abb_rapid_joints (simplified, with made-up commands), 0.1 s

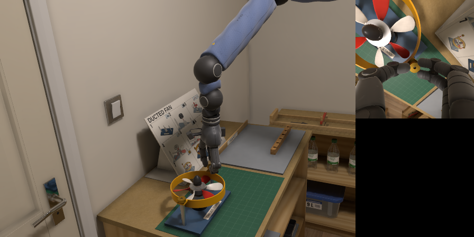R joints 93 31 -122 101 -60 -9 -146, 748 -180 107, 9 -4 -100, 56 -82 8, 15, tips 0 -21 159, 15 15 159, -15 16 160. Torso joints 939. Base. Camera 359 820 705, 42 -84 -35, -91 -41 -10
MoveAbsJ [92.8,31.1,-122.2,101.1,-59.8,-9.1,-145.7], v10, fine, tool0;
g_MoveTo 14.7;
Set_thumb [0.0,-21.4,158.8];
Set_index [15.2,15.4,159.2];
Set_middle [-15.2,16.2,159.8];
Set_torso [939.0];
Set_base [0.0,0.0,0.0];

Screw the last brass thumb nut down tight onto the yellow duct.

MoveAbsJ [90.9,30.5,-119.4,99.5,-64.0,-8.9,-121.4], v150, fine, tool0;
g_MoveTo 0.3;
Set_thumb [0.0,-14.3,155.8];
Set_index [15.2,10.4,156.7];
Set_middle [-15.2,8.9,156.3];
Set_torso [940.3];
